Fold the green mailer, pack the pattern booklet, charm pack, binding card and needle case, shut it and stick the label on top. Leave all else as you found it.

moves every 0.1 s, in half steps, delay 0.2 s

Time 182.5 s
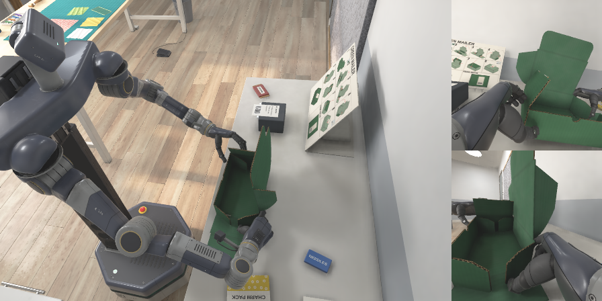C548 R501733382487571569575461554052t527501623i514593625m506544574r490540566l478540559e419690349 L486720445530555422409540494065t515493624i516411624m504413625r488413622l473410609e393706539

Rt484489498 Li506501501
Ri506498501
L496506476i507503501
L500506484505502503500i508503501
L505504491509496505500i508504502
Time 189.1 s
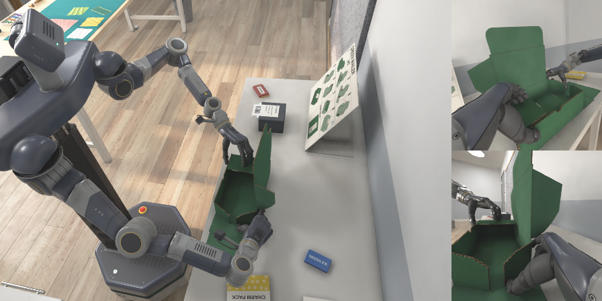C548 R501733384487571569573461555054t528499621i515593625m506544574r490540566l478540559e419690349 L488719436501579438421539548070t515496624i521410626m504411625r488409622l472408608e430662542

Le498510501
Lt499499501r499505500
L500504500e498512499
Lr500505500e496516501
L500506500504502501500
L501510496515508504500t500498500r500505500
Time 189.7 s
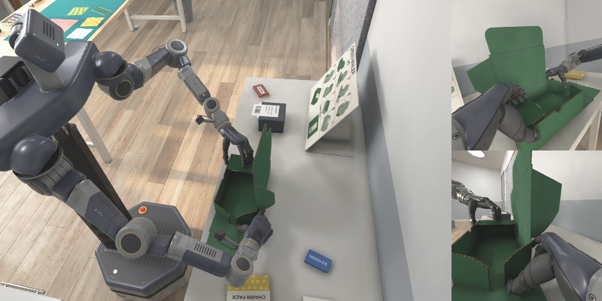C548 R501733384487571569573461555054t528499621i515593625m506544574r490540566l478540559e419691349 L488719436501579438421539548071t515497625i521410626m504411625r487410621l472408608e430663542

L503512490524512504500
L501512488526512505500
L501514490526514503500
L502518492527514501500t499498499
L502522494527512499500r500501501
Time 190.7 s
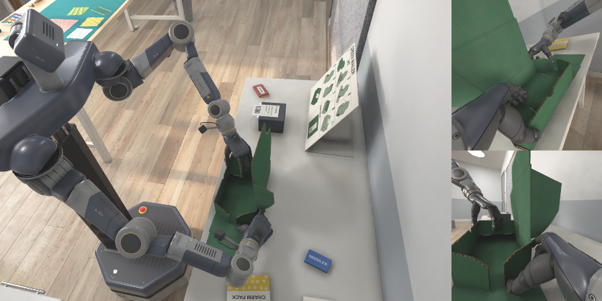C548 R501733384487571569573460555054t528499622i515593625m506544574r490540566l478540559e419691349 L487726434491597476432511573070t516496624i521410626m504411625r488412622l472408608e445633519

hold
Lt497499500
Ri501499500 Lr499499499
L504504501t497499501
L503514505497506497500
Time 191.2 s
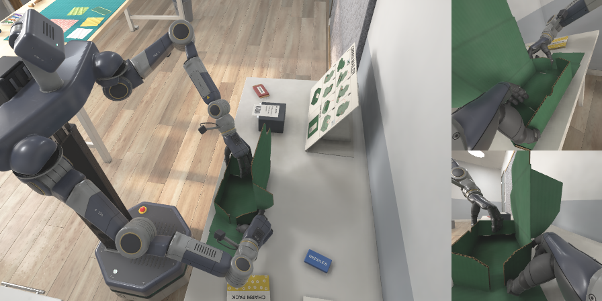C548 R501733384487571569573460555054t528499621i515593626m506544574r490540566l478540559e419691349 L487726434491597477432511573070t515496624i521410626m504411625r488411622l472408608e445632518

L503528513496512493500e494570544
R492526506 L503534519502518492500
L504530524511520490500t498497500
Ri501499499 L503522526513528489500r500501501l499503501
L505516526515536491500
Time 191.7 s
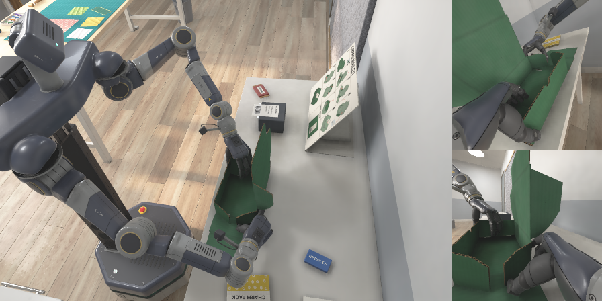C548 R500733384487571569573460555054t528500622i515593626m506544574r490540566l478540559e419691349 L488732437495598480443513581071t515496625i521410626m504411625r487410621l473406607e445642524

L509510527514540493500l499504502
Rt481490498i501498500 L515506523516542494500r501501500l499504502
Rt481490498 L520504518516542494500
Ri501498501 L521504516514542493500t501500500
L524502512509544496500t502501500r500501500l498502501
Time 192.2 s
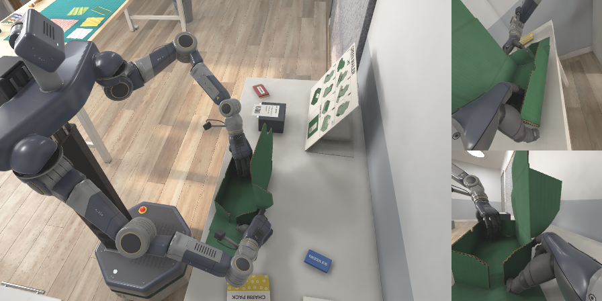C548 R501734384487571569574460555053t530500622i515593624m506544574r490540566l478540559e419691349 L490734443498600497478503598069t513494625i521410626m504411625r488410622l473409609e445650525

Ri501497501 L526500511506544500500
L528500510504544501500l498501500
Ri501497501 L529500508504542501500r499502500l499499500
Rt483491498 L519500505502528501500m499500500l500497499
Rt481491498 Ll501496499
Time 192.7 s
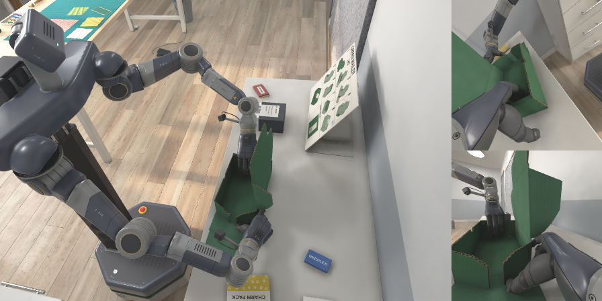C548 R501734384487571569573460555053t530500622i515593625m506544574r490540566l478540559e419691349 L497734446500600503520497598070t515495625i521410626m505410625r488410621l472413610e451657516

Rt483490499 L499502502501502498500m499501500r499501500
Rt482492498
Rt483490498 Li500499500l500503501
Rt481490498 L503500503t500497500m501500500l500506501
L505500503502500501500i500498500m501500500r501500500
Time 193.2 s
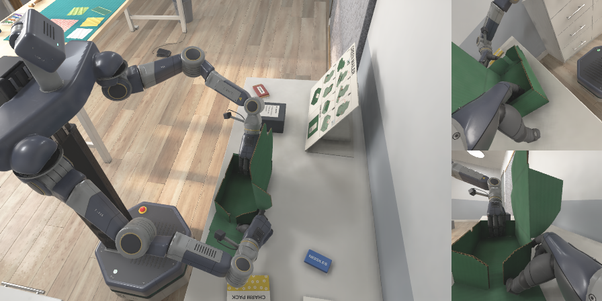C548 R501734384487571569573460555053t530500622i515593626m506544574r490540566l478540559e419691349 L498734447501600503526497597070t515495625i521410626m504410625r487410621l473409608e451658515

L505500503502502501500m500501500l500504500
Rt484491498 L507502504500502500500t500497500i500498500m499500500
Rt483491498 L505502503l500499500
Rt483490498 L505500503500502500500t500497500i500498500
L505500503t500497500l499499500
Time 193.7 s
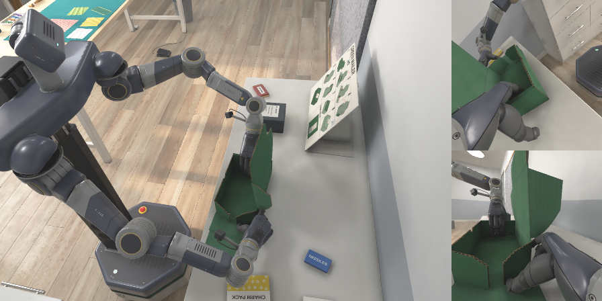C548 R501734384487571569573460555053t530500622i515593626m506544574r490540566l478540559e419691349 L499734447501600504527496596068t515491625i521407626m504408625r488410621l473414609e452658513

Ri501497500 Li500498500m500501500r499501500
Rt483491498 Lt500497500m500501500
Li500498500m500501500
Lt500498500m500501500r500501500
Rt483490498 Lt500498500i500498500m500501500
hold
Lt500498500i500499500m500501500
Li500499500
hold
Lt500498499m499500500
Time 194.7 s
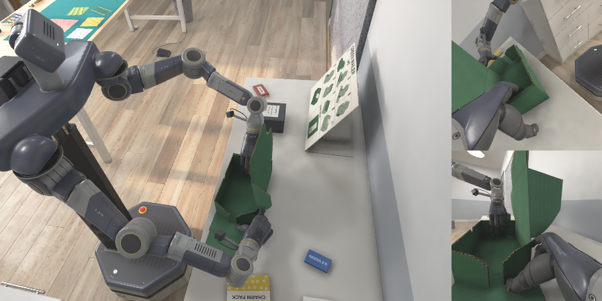C548 R501734384487571569573460555053t530501622i515593625m506544574r490540566l478540559e419691349 L500734448501600504528496596065t516483624i521401626m504406625r488408621l473413609e452658513

Li500499500
Lt499498500
Lt499498500
Li499499499
L501500498t500498500i499499500
Li500499500
L499500498
Lt500499500
Li500502500m500501500r500500501l500494499
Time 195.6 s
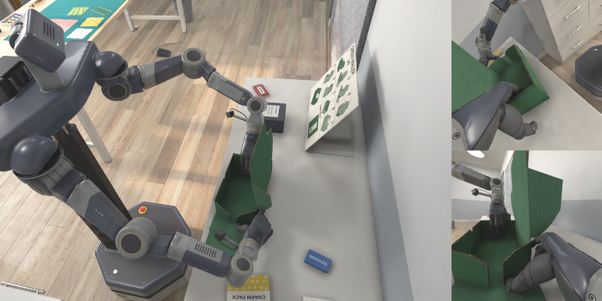C548 R501734384487571569573460555053t530501622i515593625m506544574r490540566l478540559e419691349 L500734447501600504528496596063t515481624i521399626m504406625r488408621l473413609e452658513

L499500498t501493499i500505501m500503500r500501500
Lt501486497i500509502m501505500r500502500
L499502498t501484496i500509502m501506500
Ri500496501 L501502498t501487497i499507501m500507500r500503500l500502501
L501500498i500506499m500507499r500503500l500504501
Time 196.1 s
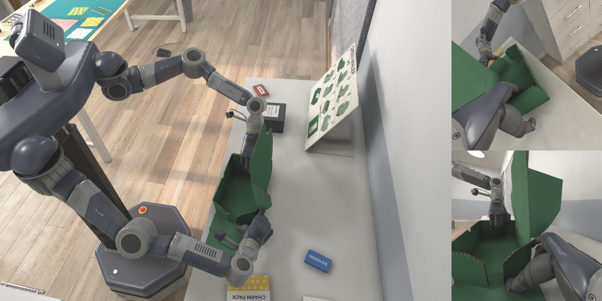C548 R501734384487571569573460555053t530501622i515593625m506544574r490540566l478540559e419691349 L500734447501600504528496596045t516468622i521408627m504409625r488409621l473407608e452658513

Lt500495499i500506499m500507499r500503500l499500500
Lt500496499i500505499m500507499r500503500l500503501
Lt500496499i500506499m500507500r500503500l500503501
Lt500496500m500507500r500503500l500503501
Lt500497500i500506500m500507500r500503500
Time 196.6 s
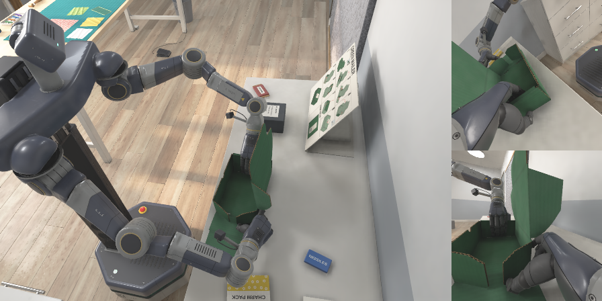C548 R501734384487571569573460555053t530500622i515592626m506544574r490540566l478540559e419691349 L500734446501600504528496596031t517460620i521414626m504414625r488413621l472410609e452658512

Lt500496499i500506499m500508499r500503500
Ri501497500 Lt500496499i500507500m500509499r500503500
L501500504t500496499
Lt500495499i500506500r500503500
Lt500494498
Li500506499m500508499
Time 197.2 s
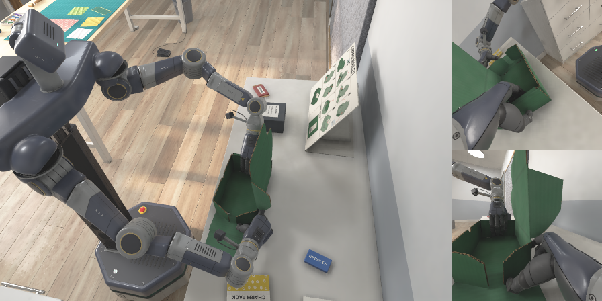C548 R501734384487571569573460555052t530500622i515592625m506544574r490540566l478540559e419691349 L500734446501600503528496596025t516457620i521417626m504417625r488417621l472412609e452658512

Ri501498501 Lm500509499
hold
Lt501494498i500506500
hold
Lt501493497
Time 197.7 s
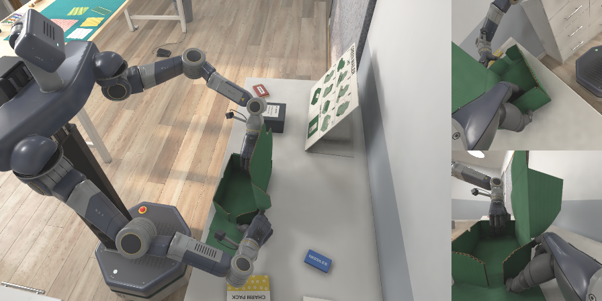C548 R501734384487571569573460555053t530500622i515593626m506544574r490540566l478540559e419691349 L500734446501600503528496596024t516457621i521418625m504418626r488418621l472412609e452658512

Li499507499
Ri501497500
hold
hold
Li500506500
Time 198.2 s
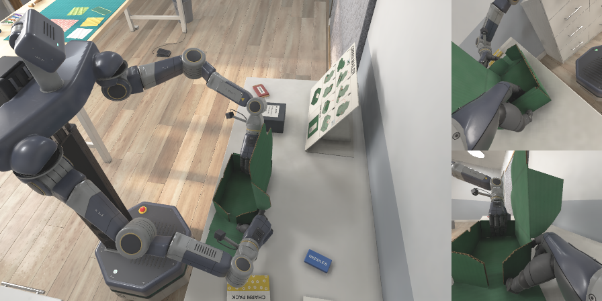C548 R501734384487571569573460555053t530501622i515593625m506544574r490540566l478540559e418691349 L500734446501600503528496596024t516456620i521418625m504418626r488418621l472412609e452658512

Lm500509498r500502500
hold
Ri501498500
hold
hold
Lt501493497
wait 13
Lt501492497
hold
hold
Ri501497501 Lt502484492i500512499m501512498r500504500l500501500
L499500502t503479488i500515498m501514497
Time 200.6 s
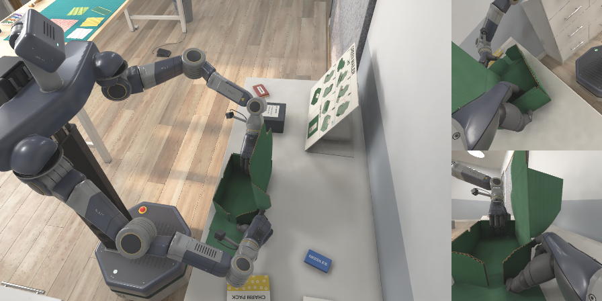C548 R501734384487571569573460555052t530501622i515593625m506544574r490540566l478540559e419691349 L500734446501600503528496596023t516456621i521418626m504418626r488418622l472412609e452658512

Lt503478488i500516498r500505500l500501500
L498498499t503478488m500513497r500505499l500501500
L497498495r500505499
Lt503479489i499512498m500511498r500504500l500501500
L496498493r500503500l500501500
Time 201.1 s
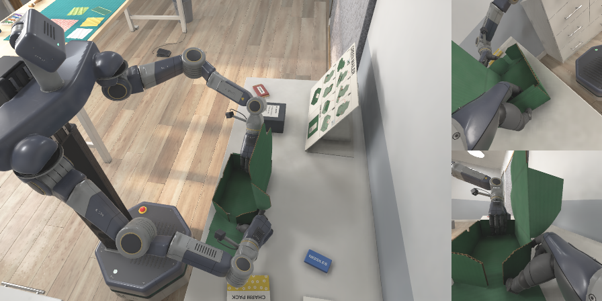C548 R501734384487571569573460555053t530500622i515592626m506544574r490540566l478540559e419691349 L500734447501600504528496596012t517452619i521425625m504425625r488424621l473414610e452658513

Ri500498500 L496496491t503478488m500510498r500503500
L495496488t503478488i500509498m500508498r500504500l500501500
Lm500508498
Ri501499500 L493498486t503477487m500508498r500504500
L494498484l500501500
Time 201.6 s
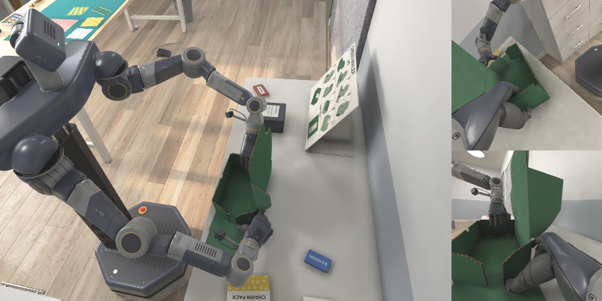C548 R501734384487571569573460555053t530500622i515592626m506544574r490540566l478540559e419691349 L500733447501600504528496596004t517450619i521430625m504430624r488428621l473415610e452658513

Lr500504499
Lt503476486
Ri501500500
hold
R491522502 Lt502479488i500505499
R491512495 Lt501482490i500503500m500505499r500502500
R490500489 Lt501484492i500502500
R491488485t483491498 L497496489500498500500t500486493m500505499
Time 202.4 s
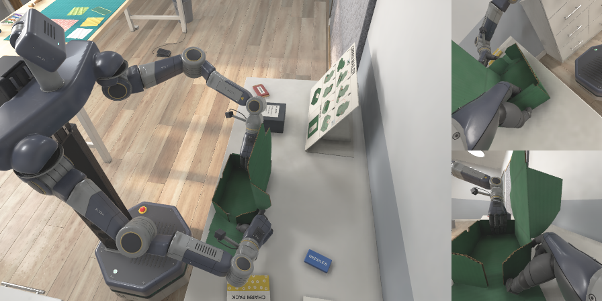C548 R501734384486571569573461556053t530500622i515592625m506544574r490540566l478540559e419691349 L499734447501600504528495596004t517450620i521431624m504430625r488430621l473416610e452658513

R491476481 Lt500485493i500504499m500507498
R483464462i501501500 Lt500487493
R474456441t491495498
R467450439501504498500t499504502 Li500504499
R461452450501510504500t503508504e447512449 Lt500487494
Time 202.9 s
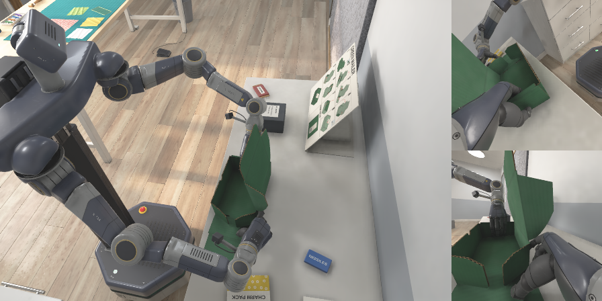C548 R498728376488572569573460555062t513491621i515593625m506544574r490540566l478540559e414691342 L499733445501600504528496596005t517449620i521429625m504429626r487428622l473416610e452657513

R457462474499516510500t503509503
R453466496499524512500t500506502 Lt500489494
R451466506499528512500t500503501
R446462510498532514500 Lt500489494i500506499m501508498
R438456515495538517500 Lr500503499
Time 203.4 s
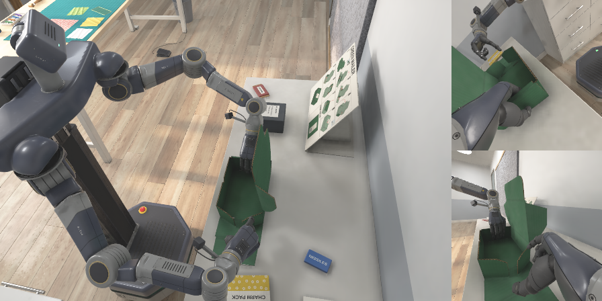C548 R488717368494572569583466543053t514500624i515593625m506544574r490540566l478540559e393700330 L499733445501600504527496596004t517448620i521428625m504429626r487429622l473416610e452657513

R448462525486532513500e433508480
R465476538472522505500
R481486549460514502500
R492494554454510500500
R496496555451506497500
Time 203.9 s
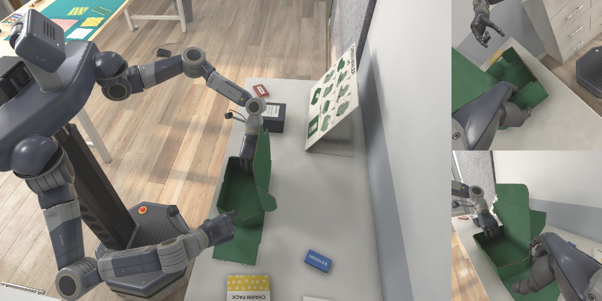C548 R476709374505582557595479522052t515501625i515593625m506544574r490540566l478540559e378701325 L499733445501600504527496596004t517448620i521428625m504429626r487430621l473416610e452657513

R494498554449506497500
R492498554449508497500
R492498552453508498500e579444507
R497498534468504498500
R499498512 Lt498488494
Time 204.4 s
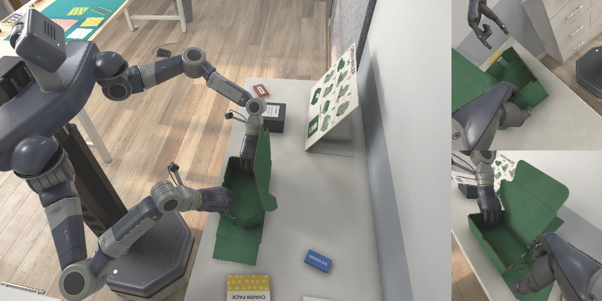C548 R475709387509599513597488523052t515501625i515593625m506544574r490540566l478540559e395688323 L499733445501600504527496596004t517448620i521428625m504429626r487430621l473416610e452657513

hold
hold
hold
hold
hold
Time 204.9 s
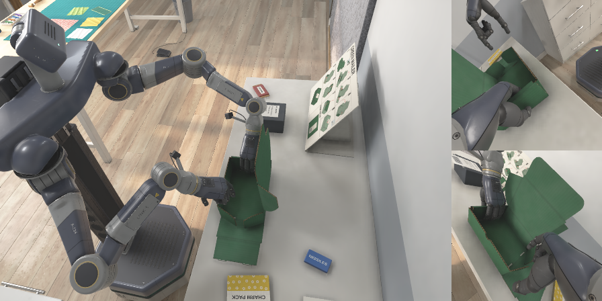C548 R475708389510599503597489523052t515501625i515593625m506544574r490540566l478540559e397686323 L499733445501600504527496596004t517448620i521428625m504429626r487430621l473416610e452657513

R500498500 L496498501
hold
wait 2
Rt502501500i500502500
Rt525511500i501514497m499500512r500499503l501499501
Rt550540491i505528490m498520541r499503524l500499511
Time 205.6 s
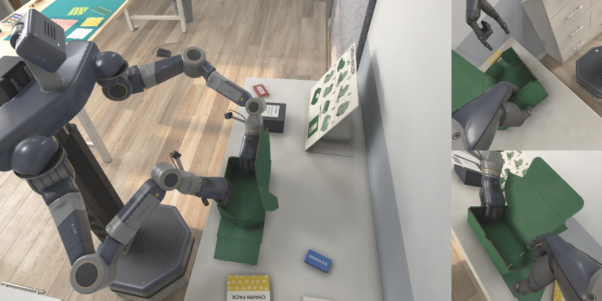C548 R475708389510599503597489523052t515501625i515593625m506544574r490540566l478540559e398686323 L499733445501600504527496596004t517448620i521428625m504429626r487430621l473416610e452657513

Rt554566473i508538481m497570548r495537551l494515537
Rt527579457i509533479m499602517r493590537l485554541
Rt492568457i507520484m500583490r494595508l479577517
Rl486563493
Rt489514490i501502498r500516490l495532483
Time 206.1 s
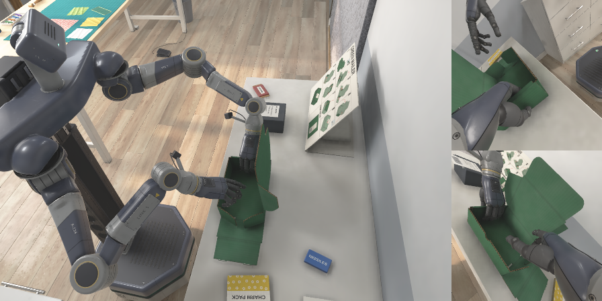C548 R475708390510599503597490523037t573587585i525639603m504638615r483619616l464588605e398686323 L499733445501600504527496596004t517448620i521428625m504429626r487430621l473416610e452657513

Rt496499504i501494505m500486510r500499501l500510491
Rt494491512i502485513m500435518r502464516l502487508
Rt486485516i503479515m501399486r505415500l510443513
Rt477481514i501478514m501415444r507408457l517420484
Rt480488507i500484508m501460441r505442439l514439457
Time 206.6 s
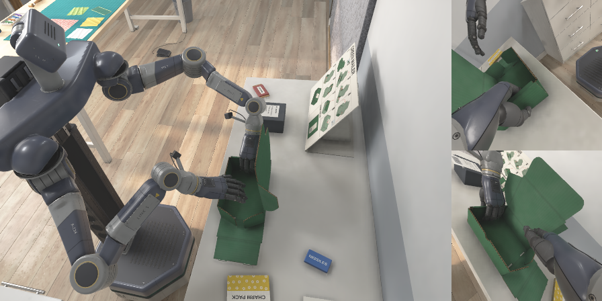C548 R475708389510599503597490523000t553594587i529627612m504580624r485595621l463598602e398686323 L499733445501600504527496596004t517448620i521428625m504429626r487430621l473416610e452657513

Rt487492503r502486455l510476455
Rt496496501i500496502m500501491
Rr500501496l501501493
R492500514501502498500t500498501m500500499
R479502548501508498500t500499500
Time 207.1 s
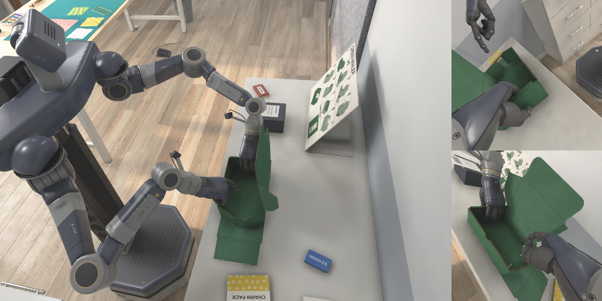C548 R475708389510599503597489523000t533580594i529611621m505541564r490537560l478537556e398686323 L499733445501600504527496596004t517448620i521428625m504429626r487430621l473416610e452657513

R467506576501512498500t500499500
R465506584499512496500 Lt497488493i500505499m500508497r501503499
R466504582499510496500e554502552
R470506581501510498500e556498554
R480508575501510498500e552500560
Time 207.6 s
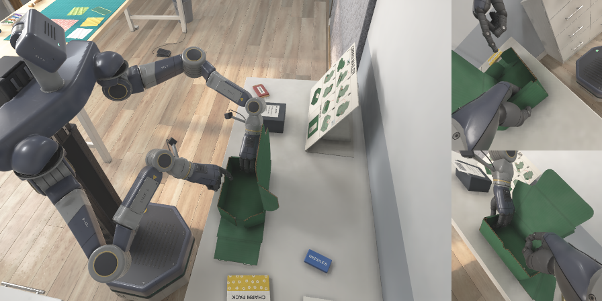C548 R468710406513599502598487515000t533578594i529610622m505540564r490538559l478538555e405688330 L499733445501600504527496596004t517448620i521428625m504429625r488430621l473416610e452657513

R496512569e545502557
R510516563e536500551
R516516558e530500549
R518516557e526500548
R520516555e524500550
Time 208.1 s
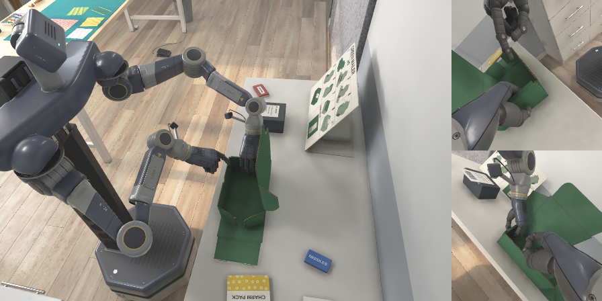C548 R468714427514599501599486509000t533578595i529610622m505540564r490538559l478538555e420688349 L499733445501600504527496596004t516448620i521428625m504429625r488430621l473416610e452657513

R515514545e518498540
R506506524
hold
hold
hold
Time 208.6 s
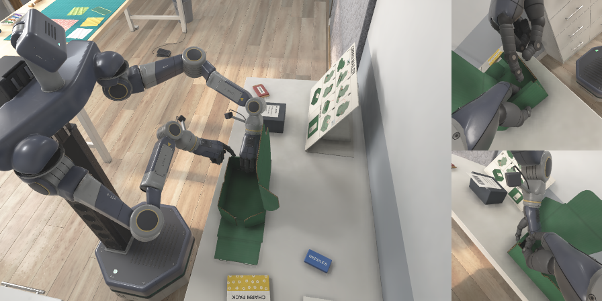C548 R471717437514599501599486509000t533578595i529610622m505540564r490538559l478538555e424687357 L499733446501600504527496596004t516448620i521428625m504429625r488430621l473416610e452657513

hold
hold
hold
R497498497
hold
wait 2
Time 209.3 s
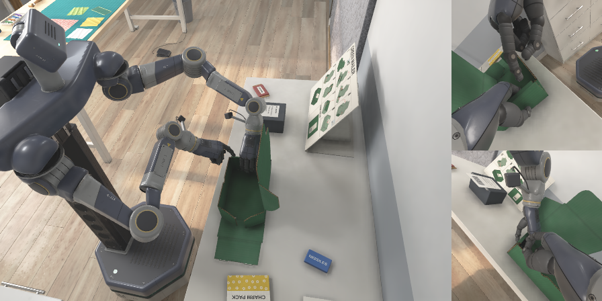C548 R471716436514599502599486509000t533578595i529610622m505540564r490538559l478538555e424687357 L499733445501600504527496596004t516448620i521428625m504429625r488431621l473416610e452657513

R501512504 L498502499
R500524506 L498504499
R497526503
R496522499
R497520497
R495524497
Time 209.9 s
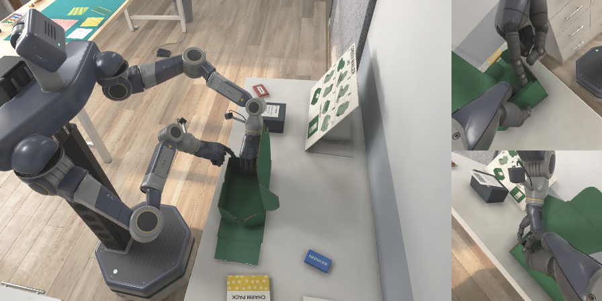C548 R471721437514599502599486509000t533578595i529610621m505540564r490538559l478538555e423690358 L499734445501600504527496596004t516448620i521428625m504429625r488431621l473416610e452658513

R495528495499500504500
R498532493
R498536493
R498538493i499493503 Lt498487493m501508497r500501500
R500540494i498492504
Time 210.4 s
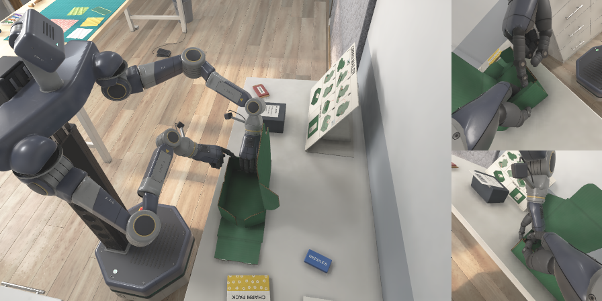C548 R470723437518598504598481510000t533578595i530617618m505540564r490538559l478538555e421692356 L499734445501600504527496596005t516448620i521428625m503430625r488431621l473416610e452658513

R502540494i497488505e501500502
R502536492i496485507
R502532492i495480509
Ri494478510
Ri494475511
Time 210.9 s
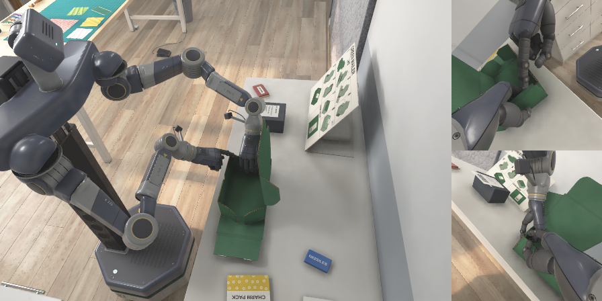C548 R470726437521598505597478511000t533578595i533625613m505540564r490538559l478538555e419694354 L499734446501600504527496596005t516449620i521428625m504430625r488431621l473416610e452658512

Ri494474511
R502536492i494472511
R500540492i495471511
R500546492i494469512
R500548492i494467512
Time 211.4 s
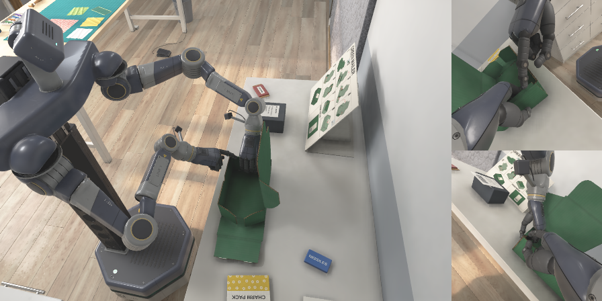C548 R470726437523597506597477510000t533578595i531624614m505540564r490538559l478538555e419695354 L499734446501600504527496596005t516449620i521428625m504430625r488431621l473416610e452658512

R500548492i494465512
Ri494462513
Ri494460513 Lt500486493r500502499
Ri494459513
Ri494458512 Lt501482490i500507499m501509497
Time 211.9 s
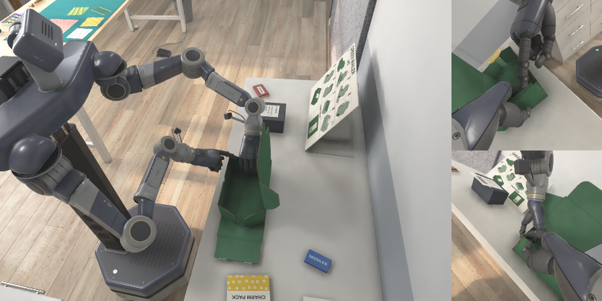C548 R470726437525597507596474510000t533578595i530625614m505540564r490538559l478538555e418695354 L499734445501600504527496596005t515449620i521428625m504430625r488431621l473416610e452658512

Ri494459512 Lt502477485i500511498m501511496r500502499
Ri494459512 Lt502476485
hold
hold
Lt503476485
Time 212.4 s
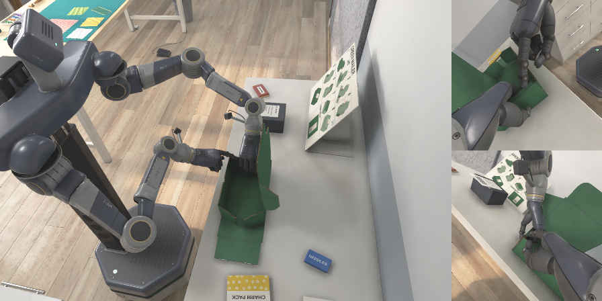C548 R470726437526596507596474510000t533578595i530623615m505540564r490538559l478538555e418695354 L499734445501600504527496596004t515448620i521428625m504430625r488431621l473416610e452658512

hold
hold
Ri495459511
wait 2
R502526494 Lt502480488i500509499m500510497r500502500
R505506497 Lt501483490i500507499r500501500
R506492500e530470520 Lt501485491i500506499m500509497
R500482500i495465508e526470517 Lt500486493i500505499
R486478496494504513500i495466506e517480513 Lt500488494m501508498
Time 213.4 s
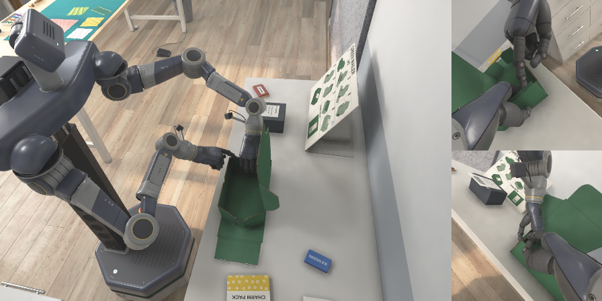C548 R472723437522597505597478510000t533578595i530614619m505540564r490538559l478538555e419694355 L499734445501600504527496596004t516448620i521428625m504430625r488430621l473416610e452658512

R479474494496506499500i499493501e509488506 Li500505499
R468496498496512482500i500501500e498508508 L500500500i500505499
R468518502499518467500i502513499e491526516 Lt500489494
R467530506500520461500i502516498e489532524 Li500504499
R470532504500520461500i502514497
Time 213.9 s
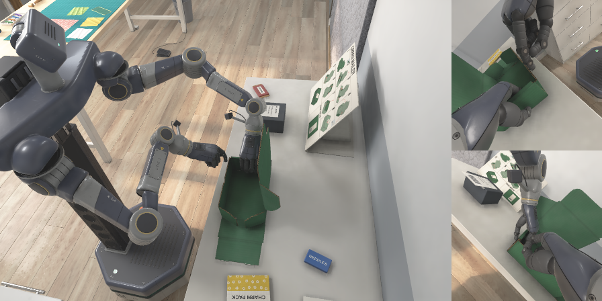C548 R467721436531595500595469501000t533578595i526591626m505540564r490538559l478538555e422693358 L499734445501600504527496596004t516448620i521428625m504430625r488430621l473416610e452658513

R479540503501512473500i502510497 Lt500490495
R492548500499506487500i501508497
R502540499 Lm500508498
R509526498
R514514495e502496494
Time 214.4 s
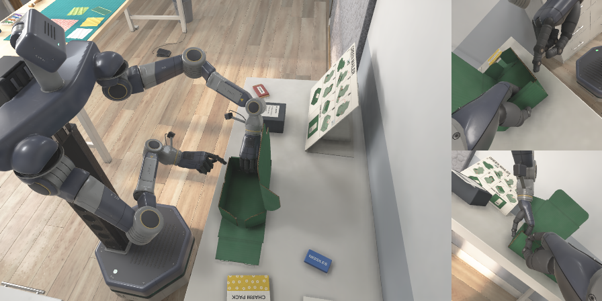C548 R464731437550587496586450492000t533578595i528608622m505540564r490538559l478538555e419699362 L499734445501600504527496596005t516448620i521428625m504430625r488430621l473416610e452658513

R516508496e503492495
R518506494i501502499e502494494
R516504494i501503499e501498496
R512502495e501498496
Ri501505499
